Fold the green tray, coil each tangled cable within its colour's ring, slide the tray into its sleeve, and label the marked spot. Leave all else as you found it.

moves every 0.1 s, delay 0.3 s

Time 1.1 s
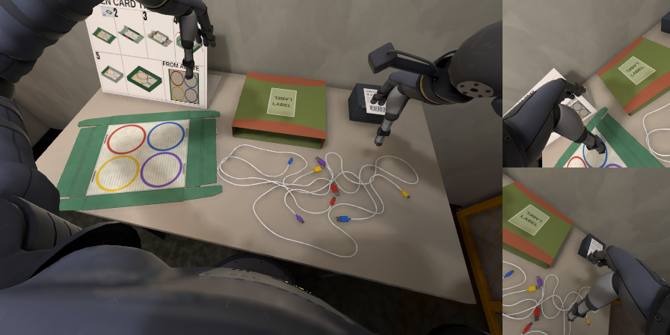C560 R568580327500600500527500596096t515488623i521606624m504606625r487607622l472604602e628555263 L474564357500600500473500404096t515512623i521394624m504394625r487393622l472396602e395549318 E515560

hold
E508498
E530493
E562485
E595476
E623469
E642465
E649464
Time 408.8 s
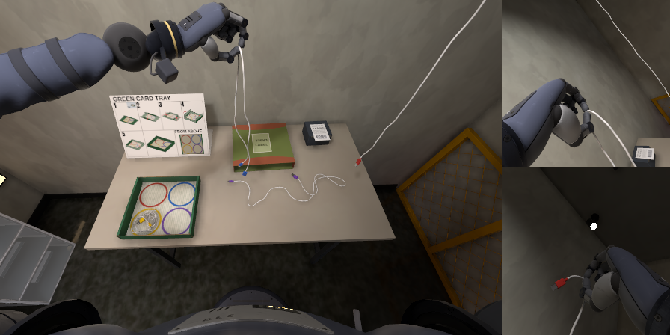C554 R608409367519503598501400503000t517540607i519553608m507545565r490542557l479541552e601507292 L496553369565564540445577467000t518463607i519449608m507455564r490458557l478459552e386544297 E500554

Re486502511
hold
hold
hold
hold
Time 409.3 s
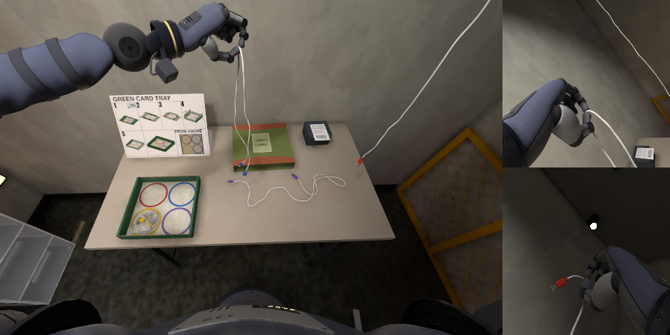C554 R608409368519503598501400503000t517540607i519553608m507545565r490542557l479541552e594508297 L496553369565564540445577467000t518463607i519449608m507455564r490458557l478459552e387544297 E500554

hold
hold
R500510507498500500500 L490505502499497501500
R502520514496500501500 L480510504499494502500
R503529520495500501500 L472513506498491503500
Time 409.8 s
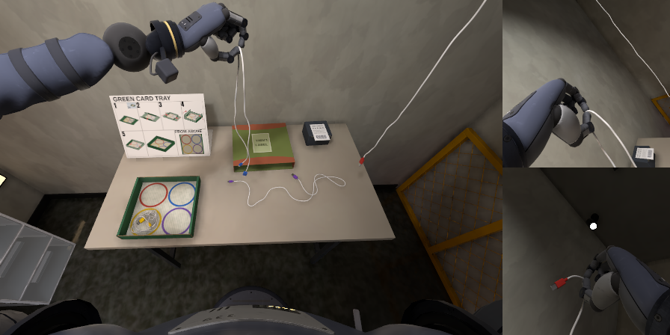C554 R608409368519503598501400503000t517540607i519553608m507545565r490542557l479541552e594508297 L496553369565564540445577467000t518463607i519449608m507455564r490458557l478459552e386544297 E500554

R503532522495500501500 L469515507497490503500
R505534524495500501500 L466515508497489504500e493470483
R505534524494500501500 L466516507497489504500e496474485
R503535524494500501500 L465516507497489503500e498477487
R503534523494500501500 L465516507497489503500e499479488
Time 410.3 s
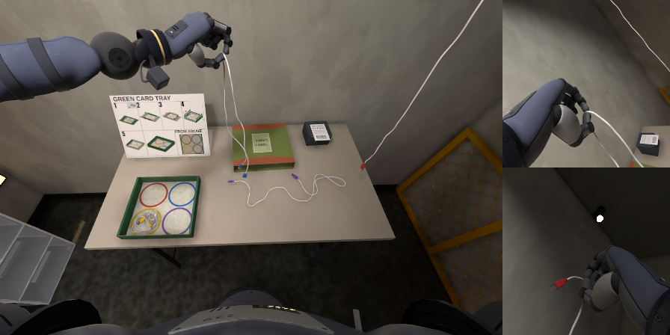C554 R609422376519511598502401510000t517540607i519553608m507545565r490542557l479541552e597518301 L484559372557568547448573457000t518463607i519449608m507455564r490458557l478459552e382531290 E500554

R503534523494500501500 L466516507497489504500
R503533523495500501500 L467515507497489503500
R504530521495500501500 L471513507497490503500
R504525517496500501500 L476511506497492502500
R502514509 L487506503
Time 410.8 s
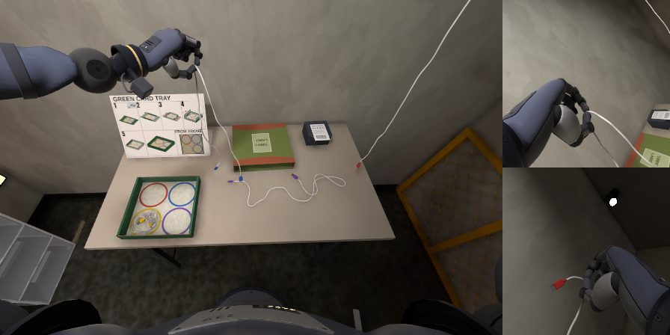C554 R611441389519521596504402521000t517540607i519553608m507545565r490542557l479541552e599528304 L465568377542574553454568443000t518463607i519449608m507455564r490458557l478459552e381521284 E500554

R500505503499500500500 L495502500499498501500
R499499499 L499500499
hold
hold
hold
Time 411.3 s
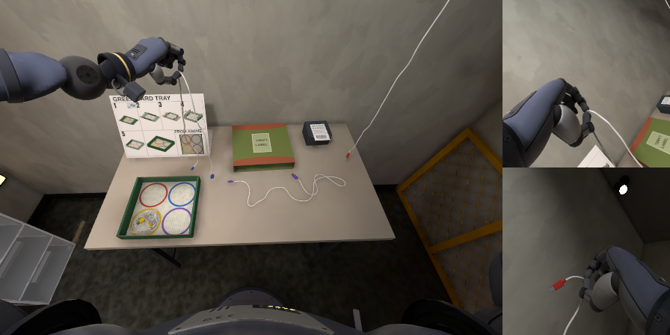C554 R613450395519526595505403525000t517540607i519553608m507545565r490542557l479541552e599531305 L456572378536576554458565436000t518463607i519449608m507455564r490458557l478459552e382518282 E500554

hold
hold
hold
hold
hold
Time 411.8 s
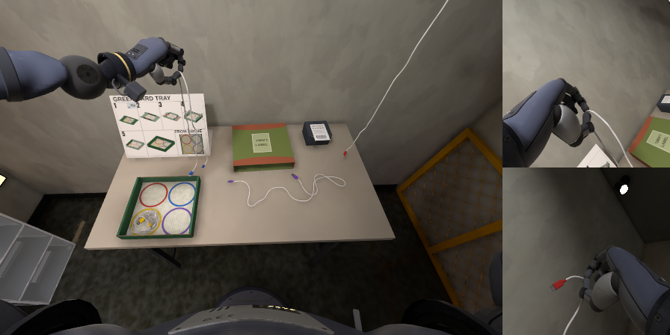C554 R613450395519526595505403526000t517540607i519553608m507545565r490542557l479541552e599531305 L456572378535577554458564436000t518463607i519449608m507455564r490458557l478459552e382517282 E500554

hold
R501500500
hold
L500500500
hold
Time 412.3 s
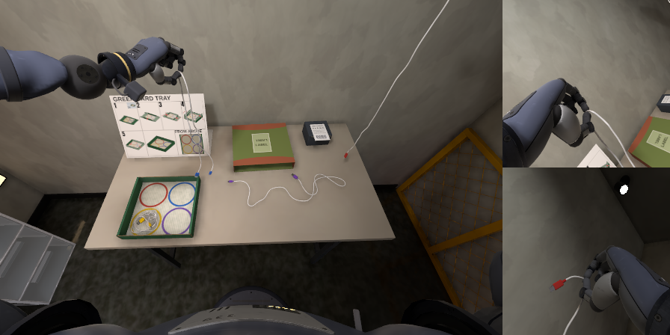C554 R613450395519526595505403525000t517540607i519553608m507545565r490542557l479541552e599531305 L456572379535577554458564436000t518463607i519449608m507455564r490458557l478459552e382517282 E500554

hold
hold
hold
hold
hold
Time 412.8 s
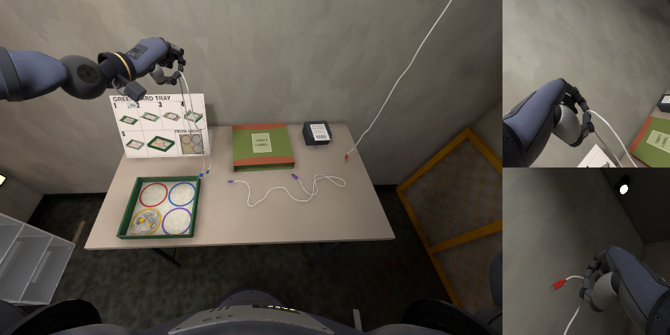C554 R613450395518526595505403525000t517540607i519553608m507545565r490542557l479541552e599531305 L456572379535577554458564436000t518463607i519449608m507455564r490458557l478459552e382517282 E500554

hold
hold
hold
hold
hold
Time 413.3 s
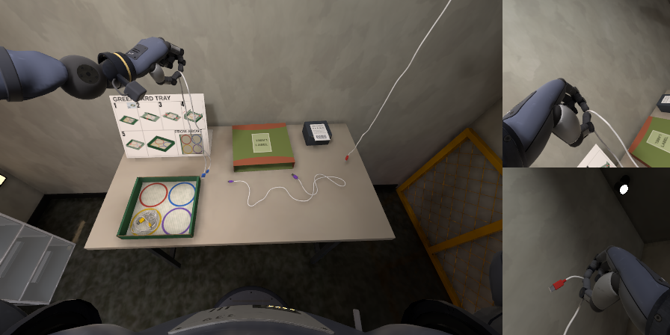C554 R613450395519526595505403526000t517540607i519553608m507545565r490542557l479541552e599531305 L456572379535577554458564436000t518463607i519449608m507455564r490458557l478459552e382517282 E500554

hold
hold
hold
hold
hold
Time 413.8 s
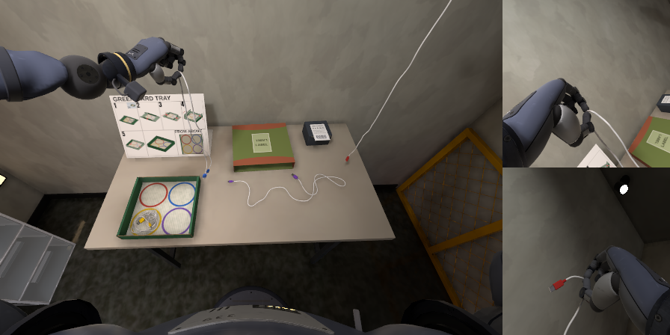C554 R613450395519526595505403526000t517540607i519553608m507545565r490542557l479541552e599531305 L456572379535577554458564436000t518463607i519449608m507455564r490458557l478459552e382517282 E500554

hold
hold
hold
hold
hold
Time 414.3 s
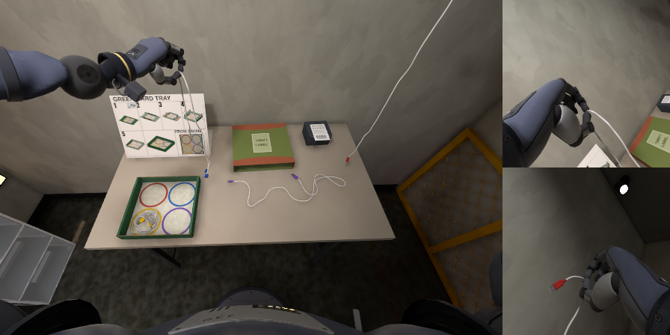C554 R613450395519526595505403526000t517540607i519553608m507545565r490542557l479541552e599531305 L456572379535577554458564436000t518463607i519449608m507455564r490458557l478459552e382517282 E500554

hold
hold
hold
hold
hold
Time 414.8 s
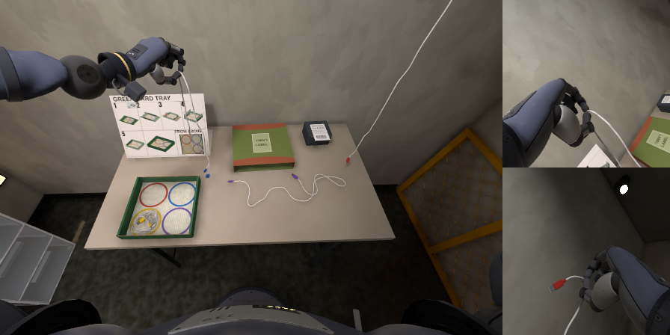C554 R613450395519526595505403526000t517540607i519553608m507545565r490542557l479541552e599531305 L456572379535577554458564436000t518463607i519449608m507455564r490458557l478459552e382517282 E500554

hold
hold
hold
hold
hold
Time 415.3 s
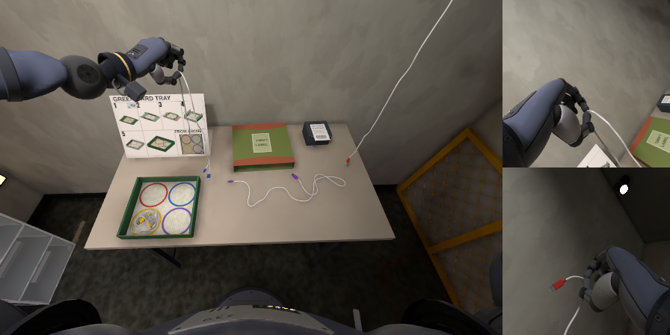C554 R613450395519526595505403526000t517540607i519553608m507545565r490542557l479541552e599531305 L456572379535577554458564436000t518463607i519449608m507455564r490458557l478459552e382517282 E500554

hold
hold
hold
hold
R500505487499500500500 L507510494500499500500e503499504
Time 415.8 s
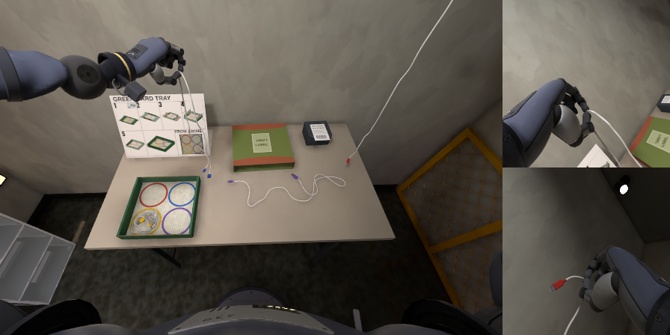C554 R613450395519526595505403526000t517540607i519553608m507545565r490542557l479541552e599531305 L456572379535577554458564436000t518463607i519449608m507455564r490458557l478459552e382517282 E500554

R500511473498500501500 L513522488499497500500e507501510
R502518463497500501500 L517533487498495501500e510504516
R503522460495500501500 L516538489498494502500e514508521
R503527461494499501500 L511543496497494502500e511516522
R503531465493498501500 L504544505496494502500e510524523
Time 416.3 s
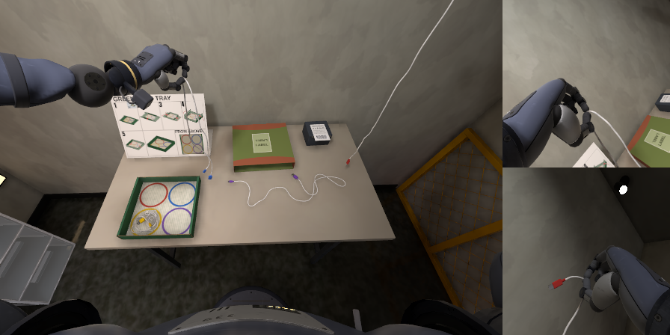C554 R613452390519527594506404527000t517540607i519553608m507545565r490542557l479541552e603535304 L459576376534577554459564435000t518463607i519449608m507455564r490458557l478459552e384518284 E500554

R502534469491497501500 L499544514495494502500e509528522
R502536471490496502500 L498542519495495502500e513527522
R504538472490495502500 L497541522495494502500e517523522
R505538473490495501500 L497539522495494502500
R506538474490495501500 L494537523496493502500
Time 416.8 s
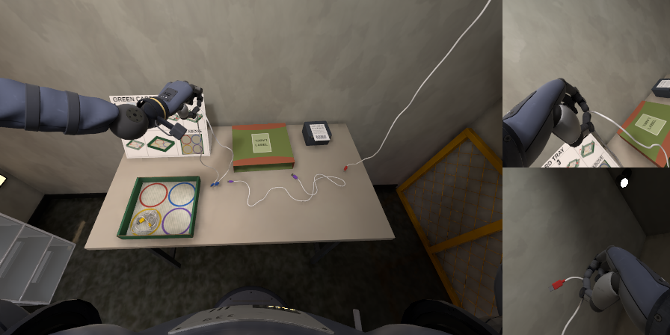C554 R614468370516537591507407537000t517540607i519553608m507545565r490542557l479541552e614548296 L463599376525581552464558427000t518463607i519449608m507455564r490458557l478459552e389527296 E500554

R505539474489495501500 L488536524496492502500
R502538473489495501500 L483535524495492502500
R499537472490496501500 L479535522495492502500e517517513
R498536470490497501500 L476536516495493502500e515517511
R498535469490497500500 L475536511495493501500e513517509
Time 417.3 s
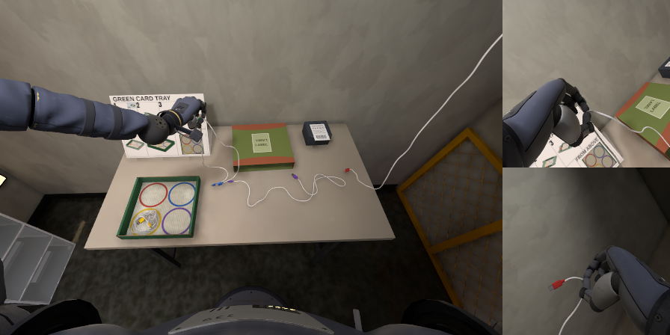C554 R615489356508553584505415553000t517540607i519553608m507545565r490542557l479541552e625559282 L459620389517586547472550418000t518463607i519449608m507455564r490458557l478459552e398539306 E500554

R497535470490497500500 L473535507495494501500e503521503
R496536471489497500500 L470533505496495501500
R494537474488497500500 L466531503496495501500e488530492
R492539478488497500500 L463529503496495501500
R490541485488496500500 L461528501496496501500
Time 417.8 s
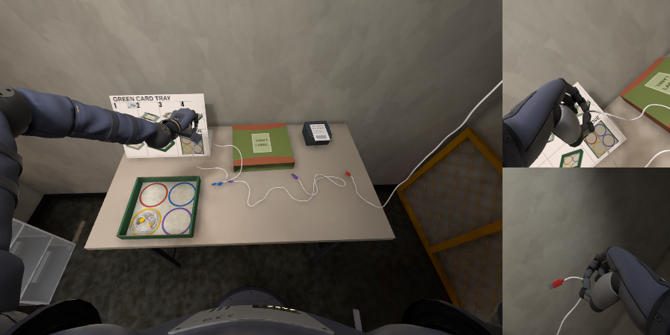C554 R615509339502567574502426567000t517540607i519553608m507545565r490542557l479541552e629570269 L447639397509591540481541411000t518463607i519449608m507455564r490458557l478459552e405549311 E500554

R487543491488496500500 L463526501496497501500
R482542495489495500500e495519490 L466522500496498501500
R476539496489495499500e499514486 L472517500497498500500
R471537496489495499500e499512488 L483509499
R469535497490495499500e500509487 L494503499
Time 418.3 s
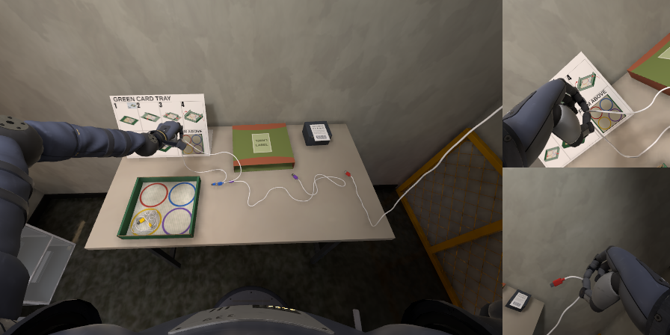C554 R610531329498581559498441581000t517540607i519553608m507545565r490542557l479541552e627583266 L428655398504594534488534407000t518463607i519449608m507455564r490458557l478459552e400563307 E500554

R468535498491495499500e502507483
R469536499492495499500e500507487
R470536500492495499500e496511494
R470537502492496499500
R470537504492496499500
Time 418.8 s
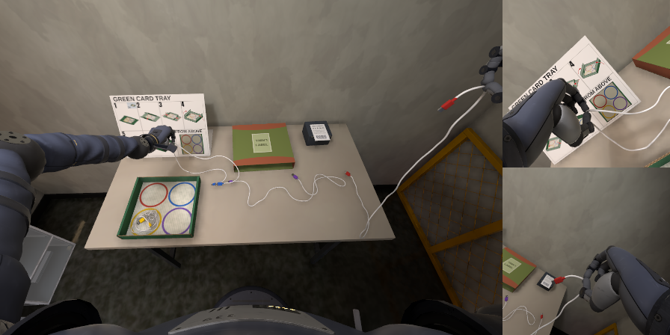C554 R593553326495591541488458590000t517540607i519553608m507545565r490542557l479541552e626590257 L420660398504595531489531406000t518463607i519449608m507455564r490458557l478459552e398568304 E500554

R470537506493496499500
R470536508494496499500
R471536509494496499500
R471536510494496499500
R470537509494497499500e486514509
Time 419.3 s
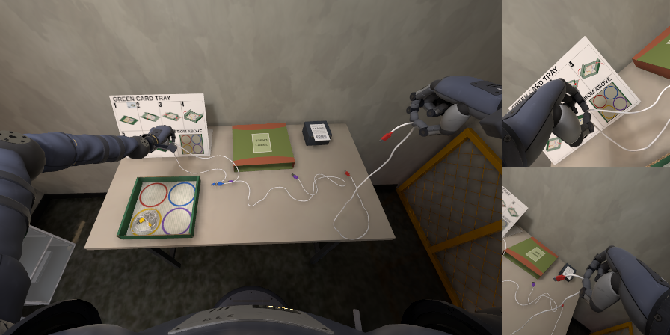C554 R577573328494596528480471594000t517540607i519553608m507545565r490542557l479541552e623595256 L420660398504595531489531406000t518463607i519449608m507455564r490458557l478459552e398568304 E500554

R469537506495497499500e484517507
R469536503497497499500e483517504
R469536499497496499500e484518500
R469536496497496499500
R470536494498497499500
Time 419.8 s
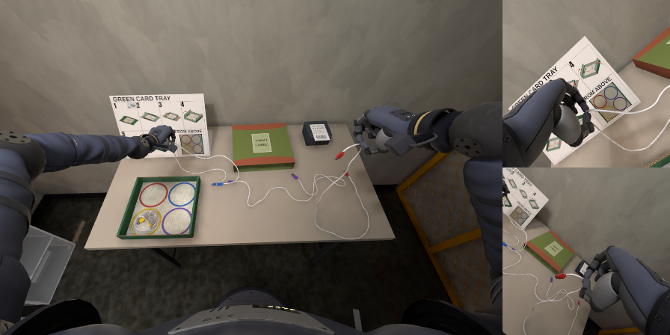C554 R562591332494598518475481595000t517540607i519553608m507545565r490542557l479541552e617601260 L420660398504595531489531406000t518463607i519449608m507455564r490458557l478459552e398568304 E500554

R470536492498497499500
R469536491498497500500e480520490
R469536492498497500500e475523488
R469536493499497500500e474522488
R468536494499498499500e476518490
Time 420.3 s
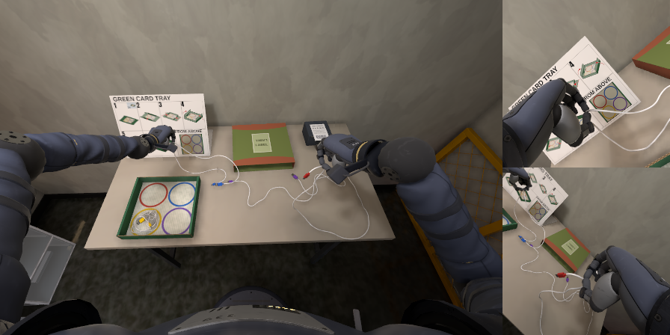C554 R546611330496599513468487594000t517540607i519553608m507545565r490542557l479541552e608610258 L420660398504595531489531406000t518463607i519449608m507455564r490458557l478459552e398568304 E500554

R468535496
R468535499499500500500
R467535501499500500500
R467535501
R467534502500500500500
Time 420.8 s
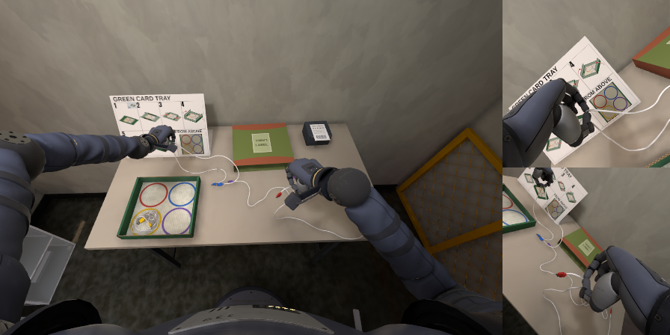C554 R527632326496599510464490593000t517540607i519553608m507545565r490542557l479541552e593622253 L420660398504595531489531406000t518463607i519449608m507455564r490458557l478459552e398568304 E500554

R467533503
R470530503500500500500
R476524503
R487514502
R496504501
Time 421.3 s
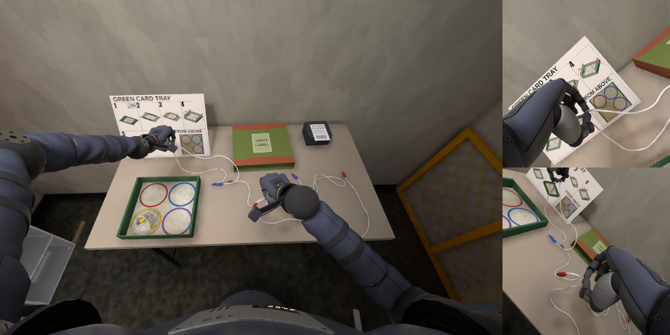C554 R511649328496600508464491593000t517540607i519553608m507545565r490542557l479541552e581627251 L420660398504595531489531406000t518463607i519449608m507455564r490458557l478459552e398568304 E500554

R500500500
hold
hold
hold
L500499500
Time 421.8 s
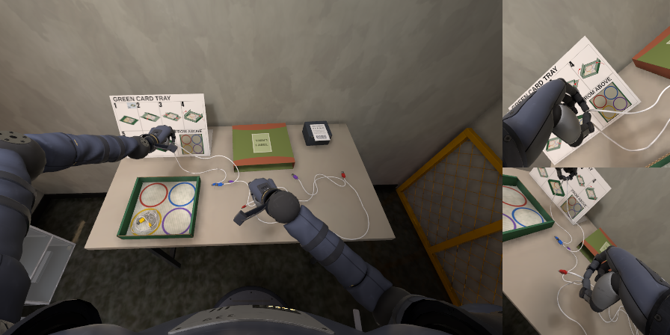C554 R505656329496600508464491593000t517540607i519553608m507545565r490542557l479541552e575629251 L420660398504595531489531406000t518463607i519449608m507455564r490458557l478459552e398568304 E500554

R501499500e501503503 Le499498501
Re501508505 Le498499501
Re499512505 Le497499501
Re498514506 Le497499501
Re497516507 Le497499501
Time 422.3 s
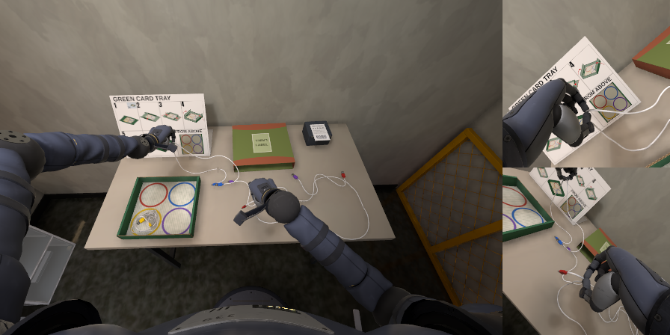C554 R505655329496600509464491593000t517540607i519553608m507545565r490542557l479541552e576629251 L420659398504595531489531406000t518463607i519449608m507455564r490458557l478459552e398567305 E500554

Re497518508 Le497499501
Re496519509 Le497499501
R500499500e496519509 Le498500500
Re496518509 Le499500500
Re496516509 Le501499501
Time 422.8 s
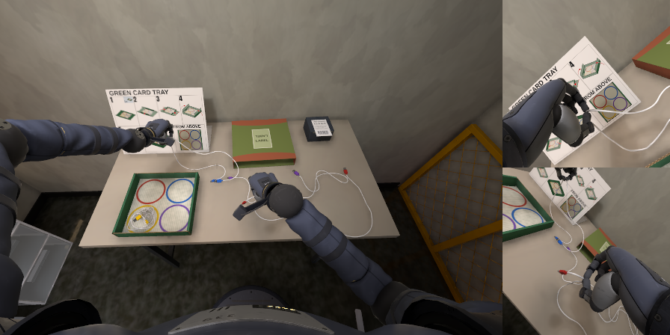C554 R505647329496600509464491593000t517540607i519553608m507545565r490542557l479541552e575628254 L420651398504595531489531406000t518463607i519449608m507455564r490458557l478459552e397558305 E500554

R500500500e496513508 L500500500e502499502
Re497510506 Le502499501
R500501500
hold
hold
